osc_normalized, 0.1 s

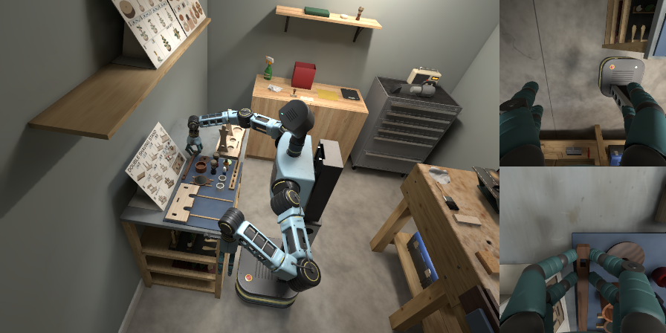R 606 -325 51, 0 4 -100, -100 1 0, 11, tips 18 -13 130, 19 14 130, -19 14 131, -19 -14 130. L 263 421 218, 0 0 -100, 0 -100 0, 112, tips 19 66 131, 19 -66 131, -19 -66 131, -19 66 131. Base. Camera 218 936 1155, 2 -74 -67, -99 -12 11

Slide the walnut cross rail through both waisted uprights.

[0.000, 0.000, 0.000, 0.000, 0.000, 0.000, 1.00, 0.000, 0.000, 0.000, 0.000, 0.000, 0.000, 0.000, 0.000, 0.000, 0.000, 0.000, 0.000, 0.000, 0.000, 0.000, 0.000, 0.000, 0.000, -1.00, 0.000, 0.000, 0.000, 0.000, 0.000, 0.000, 0.000, 0.000, 0.000, 0.000, 0.000, 0.000, 0.000, -0.002, 0.000]
